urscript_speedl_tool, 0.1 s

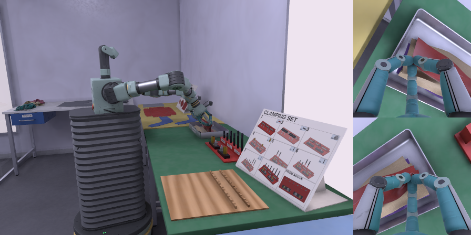R 205 399 1673, 55 84 -3, -66 41 -63, 0, tips 0 -12 145, 6 3 142, -5 3 142. L 160 399 1897, 46 86 21, 86 -37 -35, 1, tips 0 10 145, 7 -2 144, -7 -4 144. Base. Camera 486, -1 20 98, 100 3 0

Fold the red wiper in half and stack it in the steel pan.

speedl(in_tool([0.043, -0.059, -0.045, 0.20, 0.12, 0.04]), a=5) # right
rq_move(255) # right
set_thumb([0.000, 0.000, 0.000]) # right
set_index([0.000, 0.000, 0.000]) # right
set_middle([0.000, 0.000, 0.000]) # right
speedl(in_tool([0.041, 0.059, -0.042, -0.28, 0.13, -0.04]), a=5) # left
rq_move(255) # left
set_thumb([0.000, 0.000, 0.000]) # left
set_index([0.000, 0.000, 0.000]) # left
set_middle([0.000, 0.000, 0.000]) # left
set_base([0.000, 0.000, 0.00])
